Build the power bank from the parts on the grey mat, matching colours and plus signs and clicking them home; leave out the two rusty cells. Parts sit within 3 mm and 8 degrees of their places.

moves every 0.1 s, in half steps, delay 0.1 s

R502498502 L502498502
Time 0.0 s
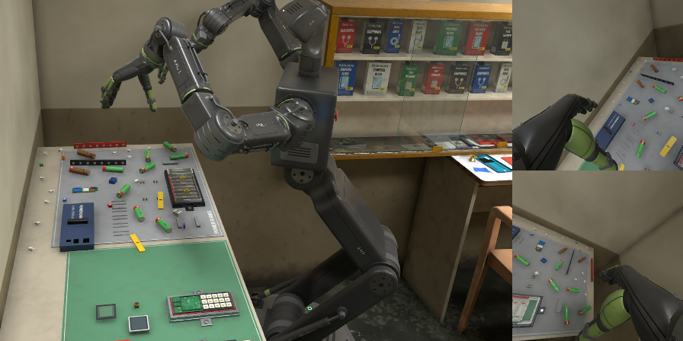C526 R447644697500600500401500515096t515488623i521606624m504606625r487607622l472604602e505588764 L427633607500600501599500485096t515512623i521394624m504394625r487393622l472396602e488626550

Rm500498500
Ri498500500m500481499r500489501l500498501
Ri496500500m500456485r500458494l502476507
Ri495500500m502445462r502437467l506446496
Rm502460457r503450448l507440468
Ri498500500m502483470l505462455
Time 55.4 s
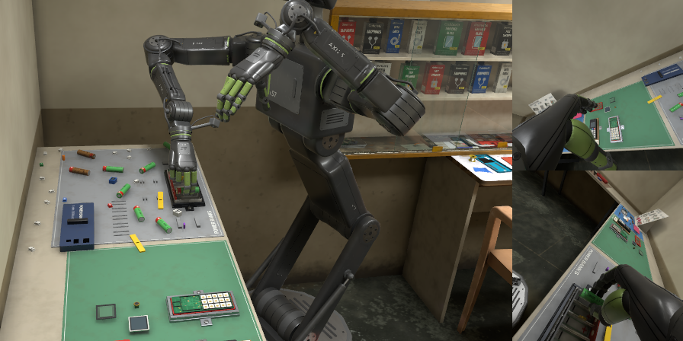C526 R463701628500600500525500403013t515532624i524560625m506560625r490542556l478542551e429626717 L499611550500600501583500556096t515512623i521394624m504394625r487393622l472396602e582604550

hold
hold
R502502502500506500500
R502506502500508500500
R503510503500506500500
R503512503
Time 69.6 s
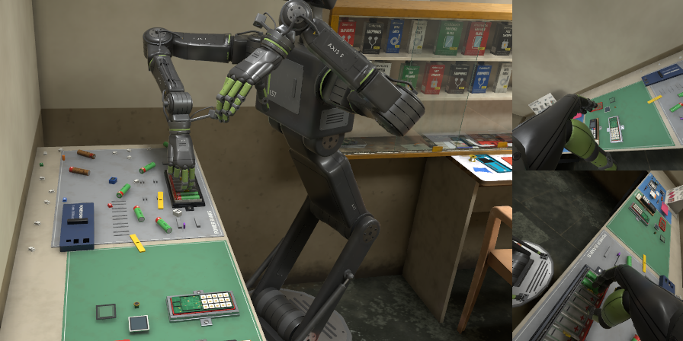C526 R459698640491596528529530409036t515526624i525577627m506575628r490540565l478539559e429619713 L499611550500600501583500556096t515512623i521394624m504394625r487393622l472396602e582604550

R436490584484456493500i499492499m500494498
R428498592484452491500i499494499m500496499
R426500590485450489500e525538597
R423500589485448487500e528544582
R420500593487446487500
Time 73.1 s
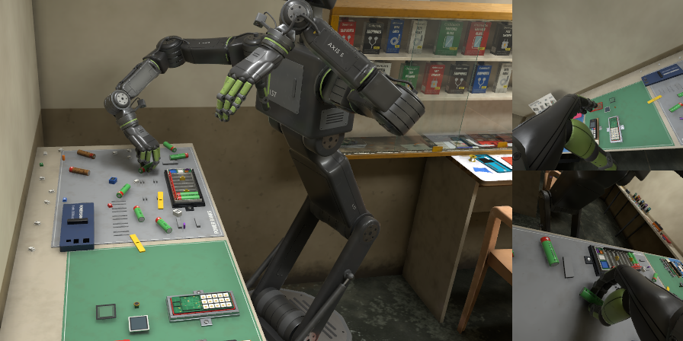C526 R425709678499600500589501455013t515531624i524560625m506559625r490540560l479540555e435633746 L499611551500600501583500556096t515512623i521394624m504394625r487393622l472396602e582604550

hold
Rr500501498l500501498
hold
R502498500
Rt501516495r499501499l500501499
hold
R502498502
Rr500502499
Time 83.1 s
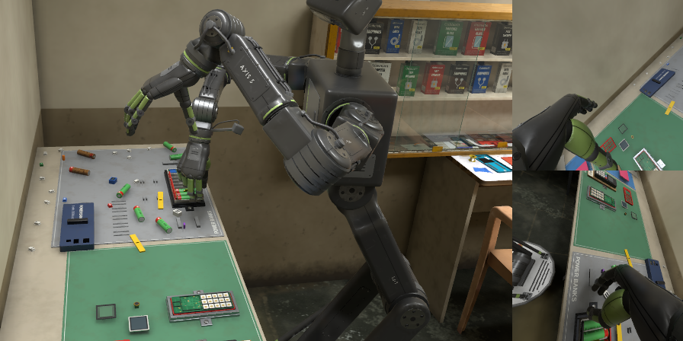C526 R474694615508595530474531409028t515525625i524569626m506569626r490540566l478539559e485625696 L461611516500600501600500507096t515512623i521394624m504394625r487393622l472396602e532604472

hold
hold
hold
R488498490494512501500
R470498474489526505500
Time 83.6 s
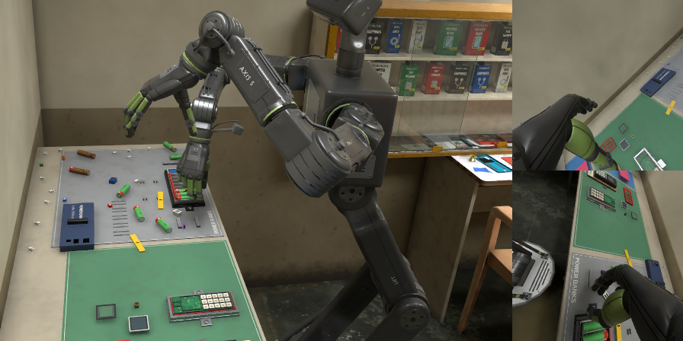C526 R474694614508595530474531409028t515525625i524569626m506569626r490540566l478539559e485625696 L461611515500600501600500507096t515512623i521394624m504394625r487393622l472396602e533604472

R451498455481542508500
R437498444478554513500
R433498439477558517500
R436500440478558519500
R448518450481548516500
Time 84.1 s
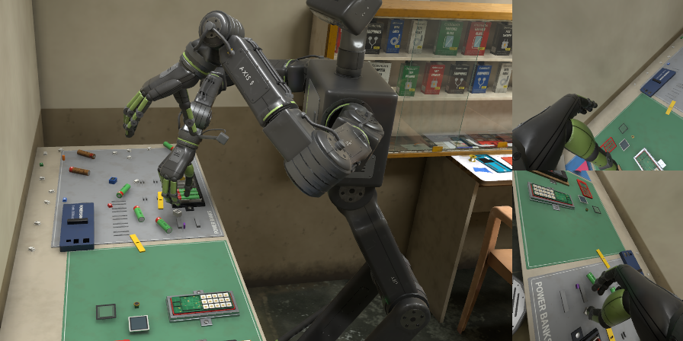C526 R460694601508599511438513423028t515525625i524569626m506569626r490540566l478539559e482630690 L461611515500600501600500507096t515512623i521394624m504394625r487393622l472396602e533604472

R464534465488534513500
R482526483493518508500
hold
hold
R503498503500500502500
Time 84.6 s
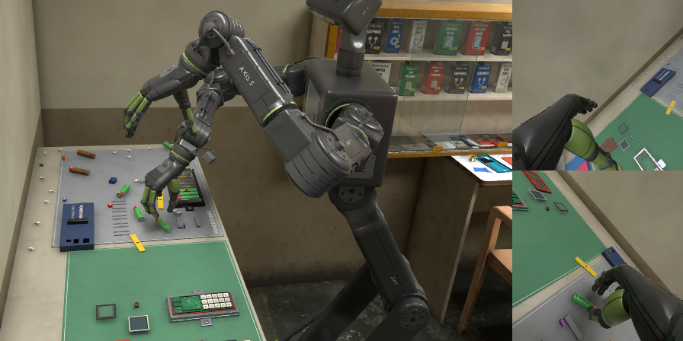C526 R450699592500600499419500442028t515525625i524569626m506569626r490540566l478539559e481639683 L461611515500600501600500507096t515512623i521394624m504394625r487393622l472396602e533604472

hold
hold
R506512499500496500500
R508526498502494500500e499506494
R506534501
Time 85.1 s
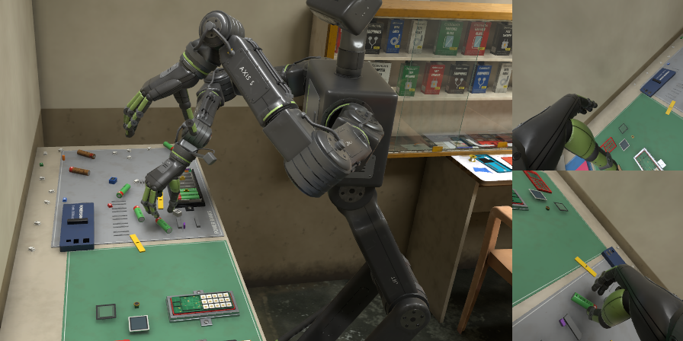C526 R451700592500600500419500441028t515525625i524569626m506569626r490540566l478539559e481640683 L461611515500600501600500507096t515512623i521394624m504394625r487393622l472396602e533604472

R502532502
R502528502
R500518502
R503510503
R502504502t500505500i500494500m500495500
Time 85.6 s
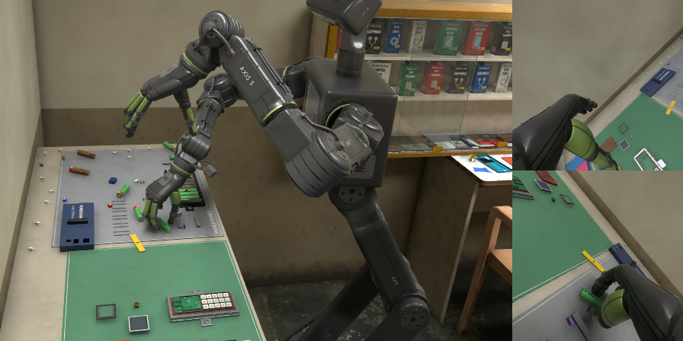C526 R451709591500600501420500440028t515525625i524569626m506569626r490540566l478539559e482643681 L461611515500600501600500507096t515512623i521394624m504394625r487393622l472396602e532604472

hold
Rt500505500i500494500m500495500
Rt500505500i500493500m500494500
Rt500505500i500494500m500495500
Rt500500499i500497500m500494500
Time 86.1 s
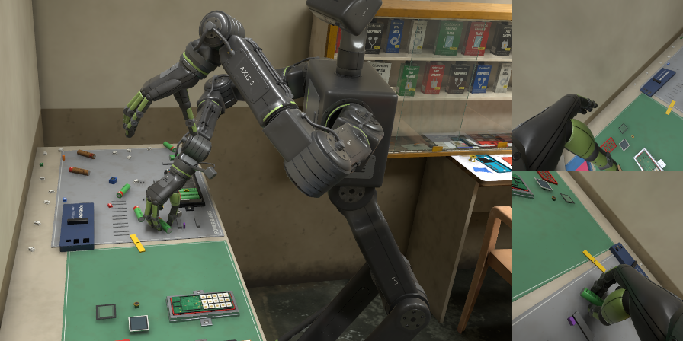C526 R451709591500600500420500440016t515531625i524562626m506562626r490540566l478539559e482644681 L461611515500600501600500507096t515512623i521394624m504394625r487393622l472396602e532604472

Rt500506498i499496498m500498498
Rt501513496i499493497m500496497r500500498l500500498
Rt502520494i499491497m500494496r500500497l501500497
Rm500493497r500500497
Ri498491497m499492497r500500497l501501497
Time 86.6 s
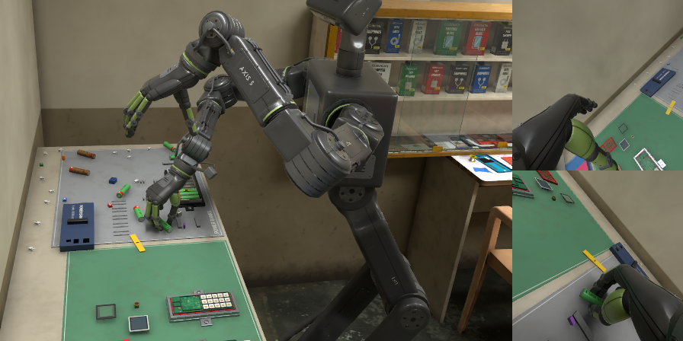C526 R451709591500600501420500440013t515532624i524560626m506561625r490540564l479539557e482644681 L461611515500600501600500507096t515512623i521394624m504394625r487393622l472396602e532604472

Rr500500497
Rr500500497l500501498
Rr500500497l500500498
hold
R501494504r500501498l500501498
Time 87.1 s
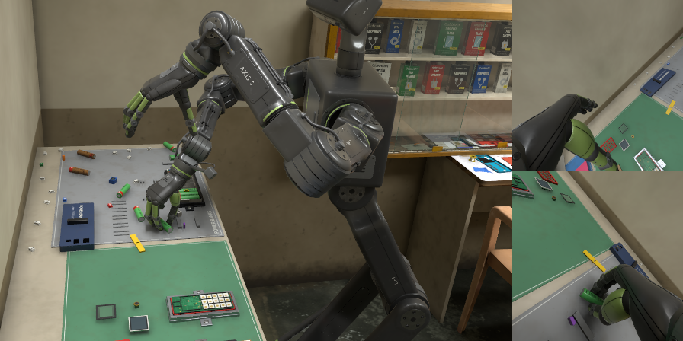C526 R451709591500600501420500440013t515532624i524560626m506560625r490540560l479540554e482644681 L461611515500600501600500507096t515512623i521394624m504394625r487393622l472396602e532604472

R501478504
R501458504498498500500
R506442517500490500500r499501498l500501499
R508438537500478500500e506446544
R512456563500460500500
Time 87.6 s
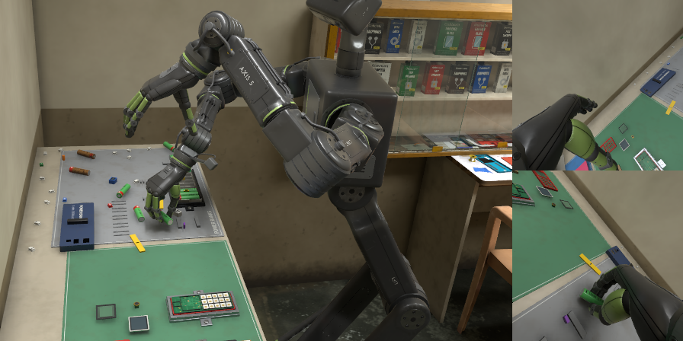C526 R452702593500600500422500437013t515532624i524560626m506560625r490541557l478541552e482639684 L461611515500600501600500507096t515512623i521394624m504394625r487393622l472396602e532604472

R514482583500446498500r500502499
R515496587500446498500e536446572
R514496581500450500500
R513498577500450500500
R511500577500450498500
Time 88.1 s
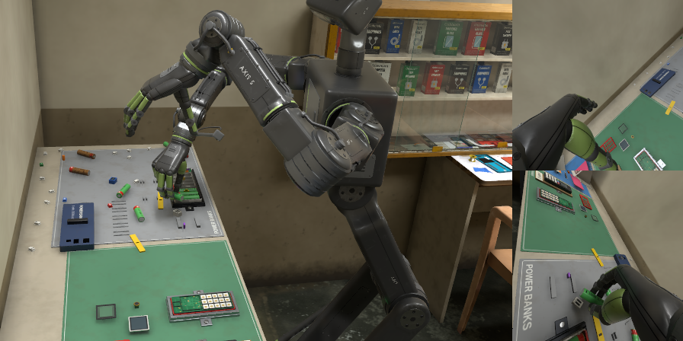C526 R455696613500600501456501410013t515532624i524560626m506560625r490543556l478542551e490625703 L461611515500600501600500507096t515512623i521394624m504394625r487393622l472396602e533604472

R513498577500452498500
R515498579500450500500e541530538
R516498584500444500500e537536531
R516502584500444498500
R512508565500456500500
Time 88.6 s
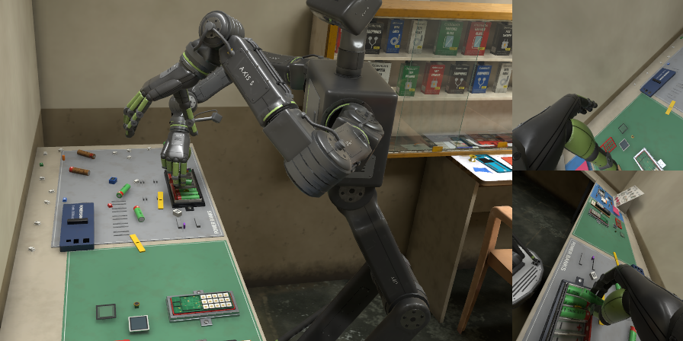C526 R458696634500600501502501400013t515532624i524560626m506560625r490543556l478542551e501628714 L461611515500600501600500507096t515512623i521394624m504394625r487393622l472396602e533604472

R509516541500470500500
R504520520
R503516505
R502508500
hold
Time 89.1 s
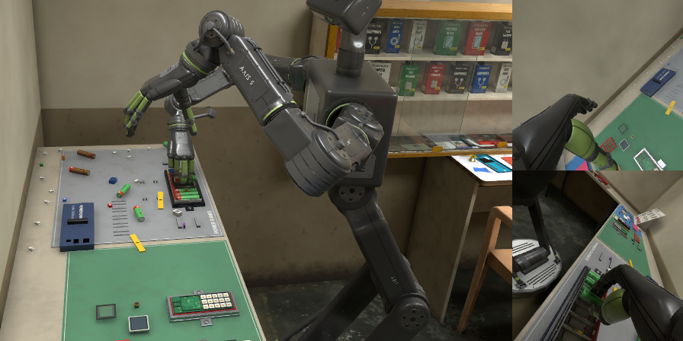C526 R459700644500600500525500403013t515532624i524560626m506560625r490543556l478542551e503631715 L461611515500600501600500507096t515512623i521394624m504394625r487393622l472396602e533604472

hold
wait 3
R502496500
hold
hold
R503504497500502502500
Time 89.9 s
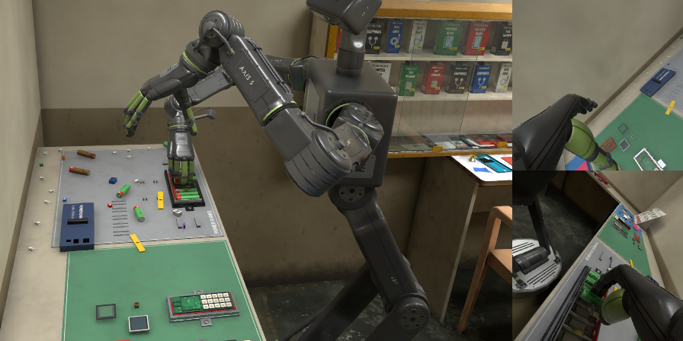C526 R459701644500600500524500403013t515532624i524560626m506560625r490543556l478542551e503631715 L461611515500600501600500507096t515512623i521394624m504394625r487393622l472396602e533604472

R503510495498504502500
R503514497
R500514502
R500510502
R502504500
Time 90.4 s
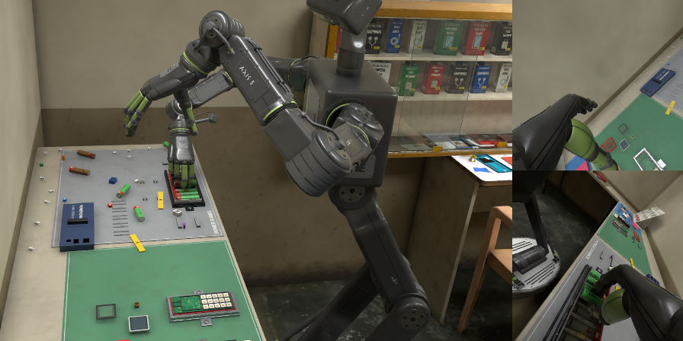C526 R460704643499600500523500403013t515532624i524560626m506560625r490543556l478542551e503633715 L461611515500600501600500507096t515512623i521394624m504394625r487393622l472396602e533604472

hold
R502504500t502514496i499494498m500495498
Rt501505499i500498499m500498499
Rt500499500i500501500m500501500
Rt500497500i500504500m500504500
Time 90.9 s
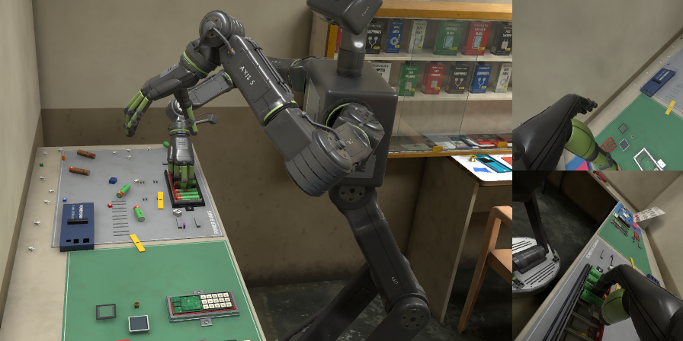C526 R459704643499600499523499403014t514530625i524559625m506560625r490543556l478542551e503633715 L461611515500600501600500507096t515512623i521394624m504394625r487393622l472396602e532604472

Rt500498499i500505500m500505500
hold
Rm500504501
Ri500505502m500504502
hold
Ri500506502m500505502
Rm500505502
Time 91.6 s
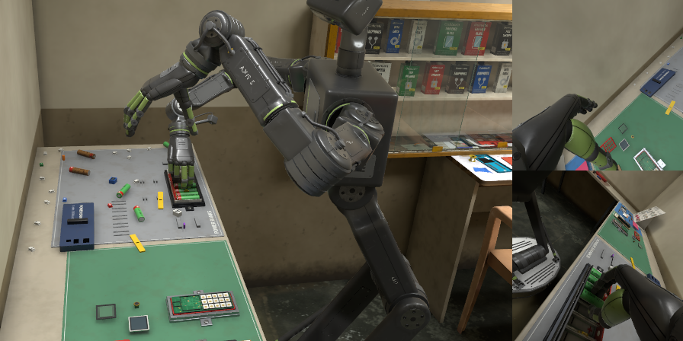C526 R460704644499600499523500403019t514528624i523561625m506562624r490543556l478542551e503633715 L461611515500600501600500507096t515512623i521394624m504394625r487393622l472396602e532604472

R502494498i501506501
R502486498504500501500i501507501m500506502
R500480502517498504500i501506502
R499478506532498507500i500502501m500499500r500499501l500499501e479466488
R498480509539498510500t501500500i500498499m500497499r500499502l500500503
R498488509539496510500t501501501i500497499r500498506l500499504
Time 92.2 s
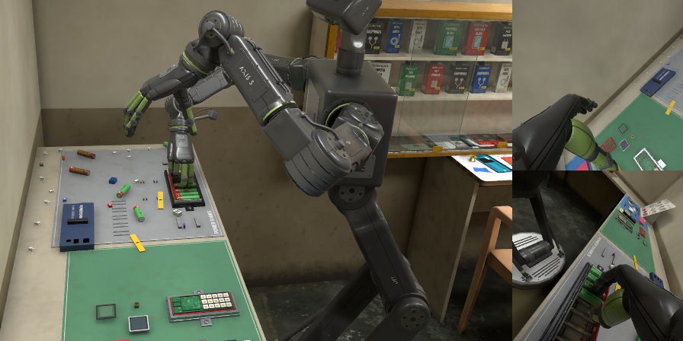C526 R459701645496599512523512404025t514528624i524568627m506568626r490543556l478542551e501629714 L461611515500600501600500507096t515512623i521394624m504394625r487393622l472396602e533604472

R499502506524498505500i500498499m501499499r500499504l501497504
R501512504t500501500r500499507l501498505
R503518503502500500500
R502522508r500499503
R500526510r500500501l500500501
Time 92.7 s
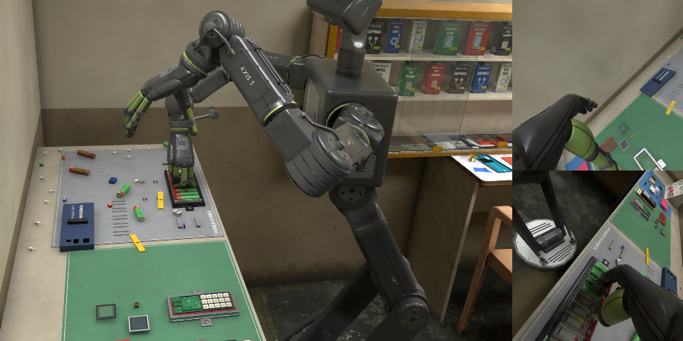C526 R458701646492595529524531408020t515529624i524564625m507565625r490541564l479539558e497626710 L461611515500600501600500507096t515512623i521394624m504394625r487393622l472396602e533604472

R499528513i500502501m500501501
hold
Ri500504502m500501502
R500520516m500502502
Ri500505502
